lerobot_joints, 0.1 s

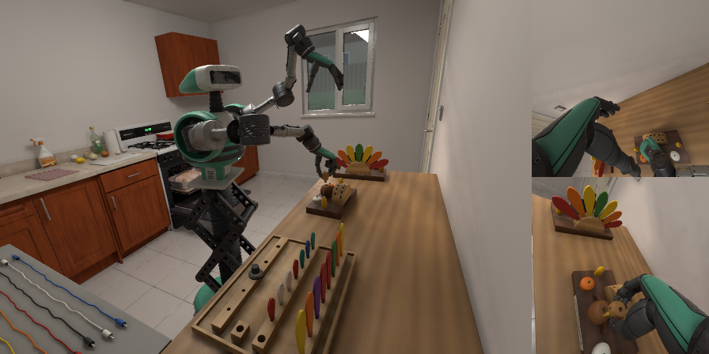R joints 102 29 -105 104 63 -56 60, 497 18 1027, -1 -1 -100, 90 44 -1, 27, tips 15 23 124, 24 66 125, 6 65 125, -10 42 56, -22 41 51. L joints 114 3 -57 67 61 -112 54, 491 -39 1393, 0 0 -100, -100 0 0, 96, tips 15 12 123, 21 -106 124, 4 -106 125, -13 -107 122, -28 -104 102. Torso joints 332. Base. Camera 512 -1071 1402, -25 91 -33, 97 23 -8
{"right_j1.pos": 101.8, "right_j2.pos": 29.4, "right_j3.pos": -105.1, "right_j4.pos": 104.2, "right_j5.pos": 63.4, "right_j6.pos": -55.7, "right_j7.pos": 59.9, "right_grip.pos": 29, "right_thumb_x.pos": 14.7, "right_thumb_y.pos": 23.1, "right_thumb_z.pos": 124.4, "right_index_x.pos": 24.2, "right_index_y.pos": 65.8, "right_index_z.pos": 125.4, "right_middle_x.pos": 6.0, "right_middle_y.pos": 65.3, "right_middle_z.pos": 125.0, "right_ring_x.pos": -10.4, "right_ring_y.pos": 41.9, "right_ring_z.pos": 56.1, "right_little_x.pos": -21.8, "right_little_y.pos": 41.4, "right_little_z.pos": 51.1, "left_j1.pos": 114.4, "left_j2.pos": 2.6, "left_j3.pos": -56.7, "left_j4.pos": 66.6, "left_j5.pos": 61.4, "left_j6.pos": -111.9, "left_j7.pos": 53.9, "left_grip.pos": 100, "left_thumb_x.pos": 15.1, "left_thumb_y.pos": 12.0, "left_thumb_z.pos": 123.1, "left_index_x.pos": 21.1, "left_index_y.pos": -105.7, "left_index_z.pos": 124.2, "left_middle_x.pos": 4.0, "left_middle_y.pos": -106.2, "left_middle_z.pos": 125.3, "left_ring_x.pos": -12.5, "left_ring_y.pos": -106.9, "left_ring_z.pos": 121.6, "left_little_x.pos": -28.1, "left_little_y.pos": -104.4, "left_little_z.pos": 102.2, "t1.pos": 332.0, "forward.pos": 0.0, "left.pos": 0.0, "turn_left.pos": 0.0}

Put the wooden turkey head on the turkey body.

{"right_j1.pos": 100.7, "right_j2.pos": 28.0, "right_j3.pos": -105.2, "right_j4.pos": 103.0, "right_j5.pos": 61.5, "right_j6.pos": -55.2, "right_j7.pos": 61.5, "right_grip.pos": 13, "right_thumb_x.pos": 16.0, "right_thumb_y.pos": 40.0, "right_thumb_z.pos": 120.3, "right_index_x.pos": 22.8, "right_index_y.pos": 57.2, "right_index_z.pos": 123.3, "right_middle_x.pos": 5.8, "right_middle_y.pos": 57.5, "right_middle_z.pos": 122.0, "right_ring_x.pos": -10.6, "right_ring_y.pos": 42.2, "right_ring_z.pos": 55.8, "right_little_x.pos": -21.1, "right_little_y.pos": 40.6, "right_little_z.pos": 52.0, "left_j1.pos": 114.5, "left_j2.pos": 2.5, "left_j3.pos": -56.7, "left_j4.pos": 66.5, "left_j5.pos": 61.4, "left_j6.pos": -111.9, "left_j7.pos": 53.9, "left_grip.pos": 100, "left_thumb_x.pos": 15.1, "left_thumb_y.pos": 12.0, "left_thumb_z.pos": 123.1, "left_index_x.pos": 21.1, "left_index_y.pos": -105.7, "left_index_z.pos": 124.2, "left_middle_x.pos": 4.0, "left_middle_y.pos": -106.2, "left_middle_z.pos": 125.3, "left_ring_x.pos": -12.5, "left_ring_y.pos": -106.9, "left_ring_z.pos": 121.6, "left_little_x.pos": -28.1, "left_little_y.pos": -104.4, "left_little_z.pos": 102.2, "t1.pos": 331.9, "forward.pos": 0.1, "left.pos": 0.1, "turn_left.pos": 0.0}
